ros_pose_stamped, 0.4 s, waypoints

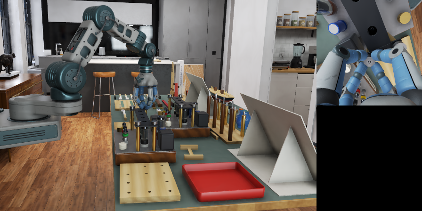R 576 -15 177, 0 0 -100, 9 100 0, 18, tips 0 -18 156, 19 0 157, 0 19 157, -18 0 157. Base. Camera -113 -1197 470, 53 82 -21, 84 -54 2
pose: {position: {x: 0.5761, y: -0.0146, z: 0.1773}, orientation: {x: 0.043, y: 0.999, z: 0.000, w: 0.001}}
gripper: {position: 0.0182}
thumb: {thumb_x: 0.0000, thumb_y: -0.0184, thumb_z: 0.1564}
index: {index_x: 0.0189, index_y: 0.0000, index_z: 0.1566}
middle: {middle_x: 0.0000, middle_y: 0.0188, middle_z: 0.1571}
ring: {ring_x: -0.0184, ring_y: 0.0000, ring_z: 0.1570}
base: {forward: 0.0000, left: 0.0000, turn_left: 0.000}

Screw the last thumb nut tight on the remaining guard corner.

pose: {position: {x: 0.5759, y: -0.0142, z: 0.1781}, orientation: {x: 0.460, y: 0.888, z: 0.000, w: 0.002}}
gripper: {position: 0.0037}
thumb: {thumb_x: 0.0000, thumb_y: 0.0026, thumb_z: 0.1444}
index: {index_x: -0.0129, index_y: 0.0000, index_z: 0.1357}
middle: {middle_x: 0.0000, middle_y: -0.0150, middle_z: 0.1342}
ring: {ring_x: 0.0147, ring_y: 0.0000, ring_z: 0.1350}
base: {forward: 0.0000, left: 0.0000, turn_left: 0.001}
